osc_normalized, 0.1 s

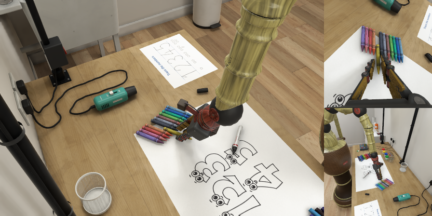R 611 115 26, 47 -25 -85, -16 -97 20, 21. Camera 455 704 835, 24 -62 -74, -95 -31 -4

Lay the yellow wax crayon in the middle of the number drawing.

[0.000, 0.000, 0.000, 0.000, 0.000, 0.000, 0.88]
